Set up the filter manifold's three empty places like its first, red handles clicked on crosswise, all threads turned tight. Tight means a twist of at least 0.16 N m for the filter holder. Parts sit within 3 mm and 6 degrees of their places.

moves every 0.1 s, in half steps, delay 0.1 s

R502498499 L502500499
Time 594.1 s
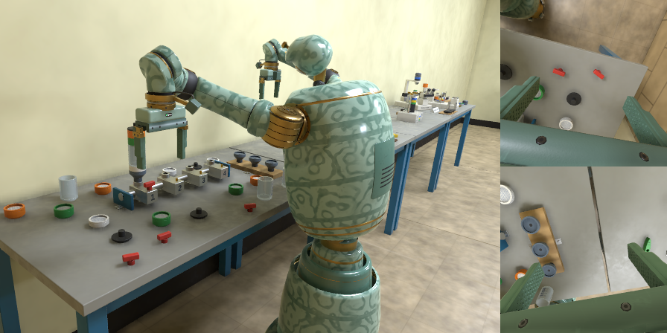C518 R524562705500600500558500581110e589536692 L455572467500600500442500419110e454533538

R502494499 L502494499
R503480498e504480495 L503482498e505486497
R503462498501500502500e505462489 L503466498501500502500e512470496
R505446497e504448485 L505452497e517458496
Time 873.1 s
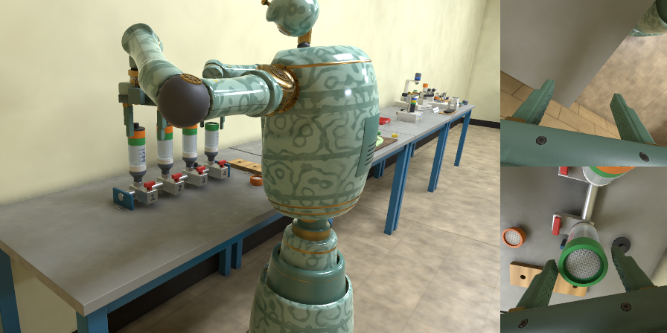C518 R466585632500600500402500519070e530532666 L441561482500600500597500474074e475528423

R515432497
R545428488
R578448479500500500503
R601472473499502498500
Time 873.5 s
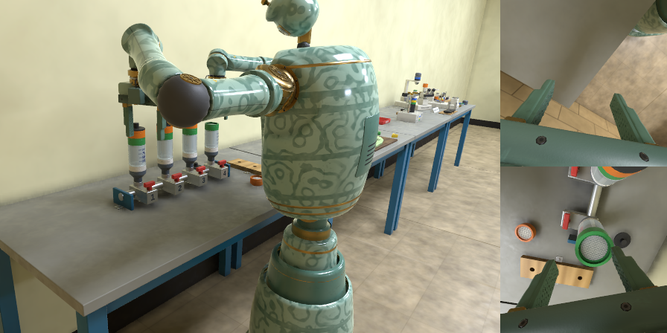C518 R475572629499600500402499519073e535525669 L441561482500600500597500474074e475528423

R609496471
R597540474
R578578479
R566606483
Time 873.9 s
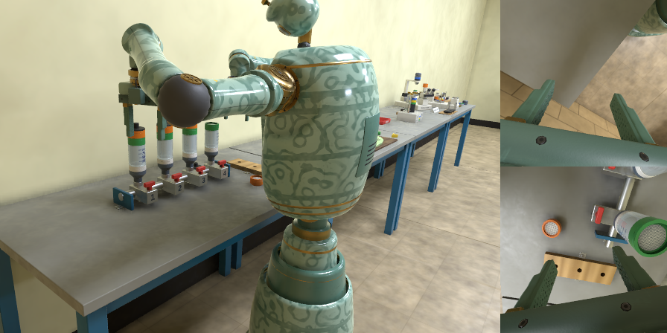C518 R494579624500600500402500520073e547530674 L441561482500600500597500474074e475528423

R560614485500502500500
R557616484
R556614486
R553614485
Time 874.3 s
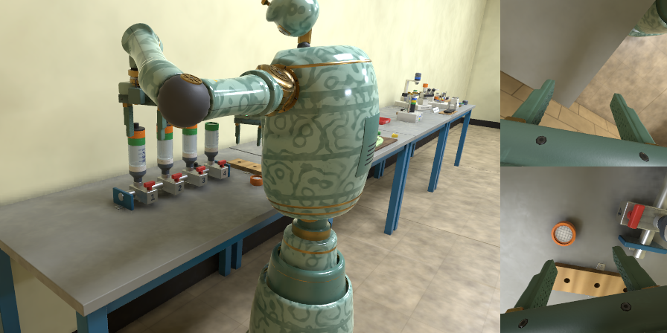C518 R507606621500600500402500521073e555543674 L441561482500600500597500474074e475528423

R550612487
R539594490502500499500e517540493
R525568494502502499500e508526494
R510536498
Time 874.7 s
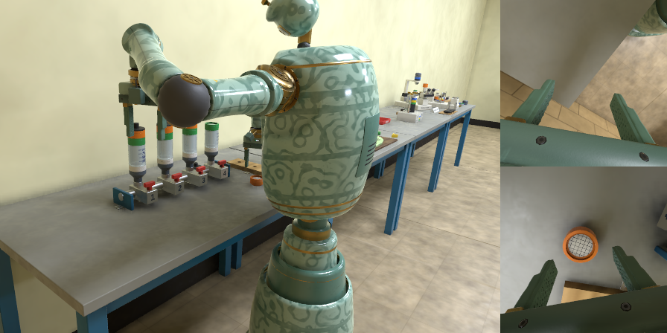C518 R514624619500600500402500522073e560552673 L441561482500600500597500474074e475528423

hold
R500500500
hold
R500502500
R499518498
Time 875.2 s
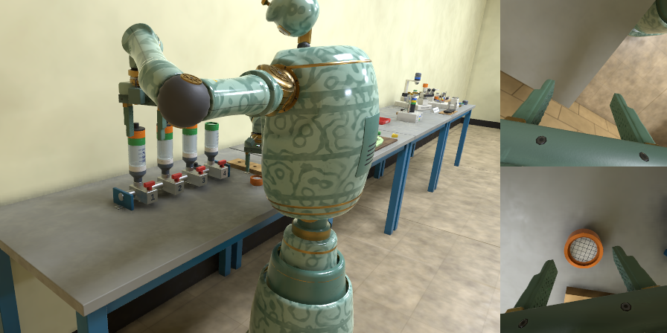C518 R514625619500600500402500522073e560553672 L441561482500600500597500474074e475528423

R500534497
R500540497
R500536500
R500526500
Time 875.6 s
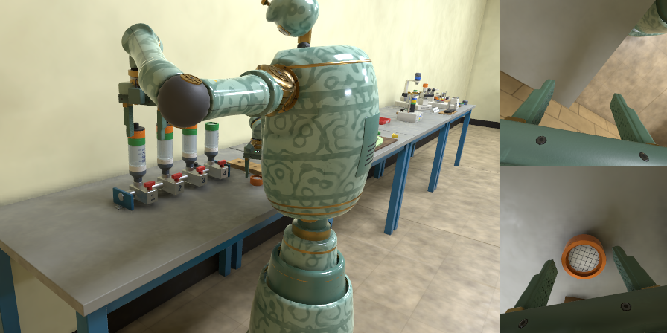C518 R514633619500600500402500522073e559557671 L441561482500600500597500474074e475528423

R500514500
R500504500
hold
R500500500500500500478
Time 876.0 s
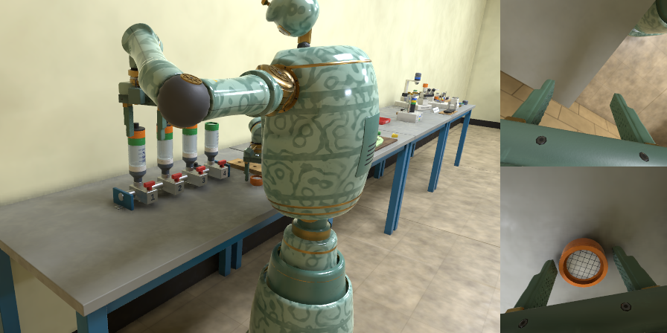C518 R514634619500600500402500522073e559558671 L441561482500600500597500474074e475528423

hold
hold
hold
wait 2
R494462502
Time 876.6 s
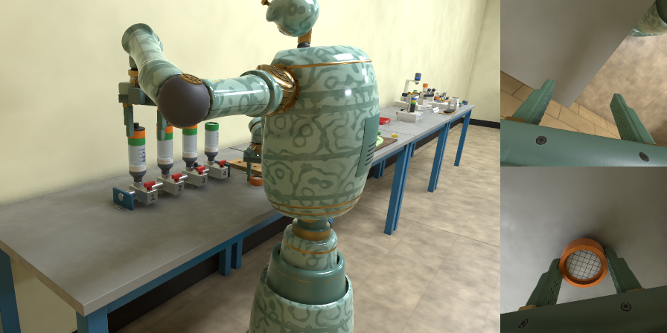C518 R514635619500600500402500522055e559558671 L441561482500600500597500474074e475528423

R485424503498498501500
R470398506500496500500
R460388509500494500500e471442511
R451382510499494498500
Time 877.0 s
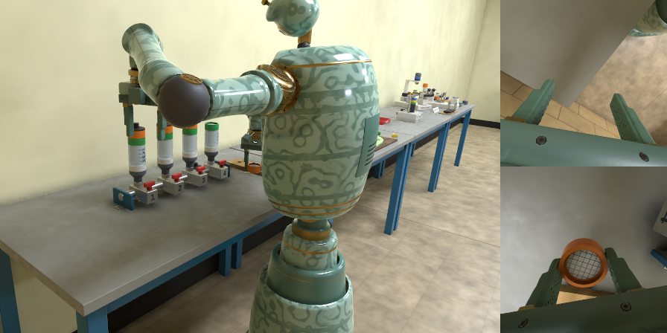C518 R507613620499600500402499519055e556549673 L441561482500600500597500474074e475528423

R448382512499494498500
R448382512500494500500
R448382512500494500500
R445382512500494500500
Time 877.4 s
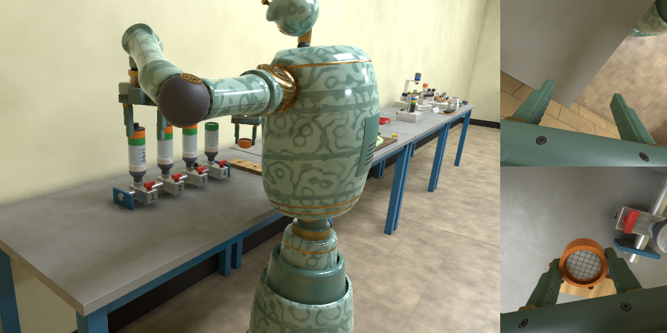C518 R496588623500600500401500515055e549537674 L441561482500600500597500474074e475528423

R443386513500494500500
R436398513500494500500
R427418517
R408458522500496500500
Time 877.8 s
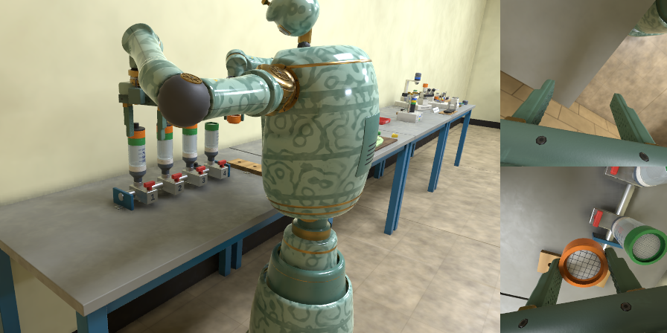C518 R484570626500600500401500512055e540525671 L441561482500600500597500474074e475528423

R398496525500494500500
R414522521501494502500
R443532516
R474524508
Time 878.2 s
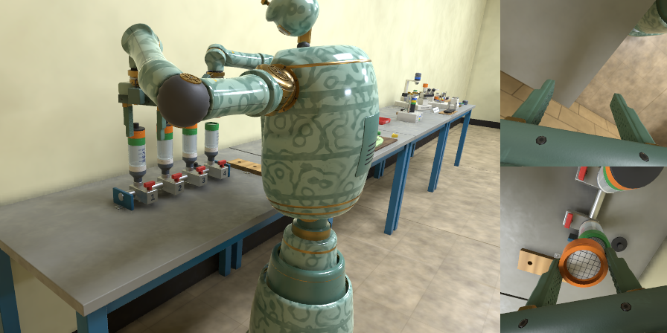C518 R467572630501600500400501508055e529524666 L441561482500600500597500474074e475528423

R492512503
hold
hold
hold
R503504500
